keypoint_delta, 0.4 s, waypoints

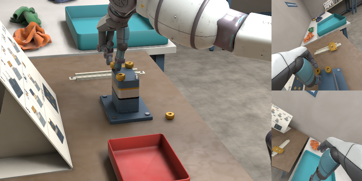R 58 140 1794, 0 100 0, -99 0 -13, 119, tips 21 -14 152, 30 130 154, 6 130 155. L -60 448 1223, -1 100 -1, 54 -1 -84, 16, tips 21 -32 153, 23 -83 155, 9 -53 91. Camera 585, 0 40 92, 100 -1 0

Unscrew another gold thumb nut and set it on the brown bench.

R499501501501499499501499499 L499500502476501502529500502t501497500i500503500m499499502
